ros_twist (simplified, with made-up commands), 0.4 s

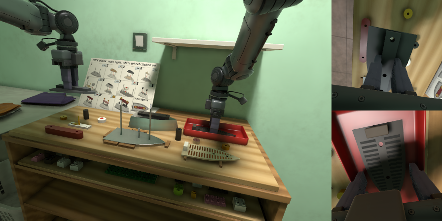R 482 -262 45, 0 1 -100, 100 2 0, 83. L 327 271 183, 0 0 -100, 100 2 0, 22. Base. Camera -204 -221 321, 92 22 -31, 25 -97 7

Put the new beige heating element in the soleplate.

right_twist: {linear: {x: -0.058, y: 0.004, z: 0.127}, angular: {x: 0.00, y: 0.00, z: 0.00}}
right_gripper: {position: 0.083}
left_twist: {linear: {x: 0.000, y: 0.000, z: 0.000}, angular: {x: 0.00, y: 0.00, z: 0.00}}
left_gripper: {position: 0.000}
cmd_vel: {linear: {x: 0.000, y: 0.000}, angular: {z: 0.000}}
